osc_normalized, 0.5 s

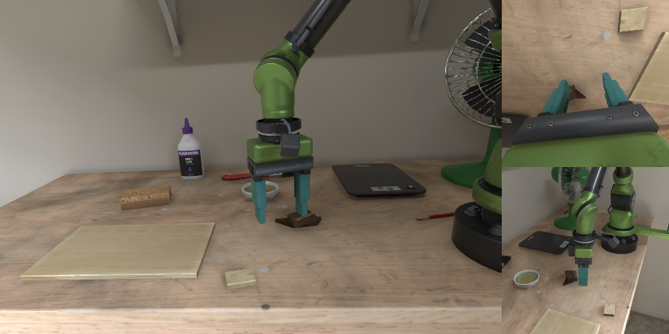R 356 -38 60, 0 -1 -100, 95 32 0, 62. Camera 366 444 284, 7 -95 -29, -100 -6 -6

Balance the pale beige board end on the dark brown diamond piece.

[0.326, 0.549, -0.032, 0.005, 0.003, -0.112, -0.32]
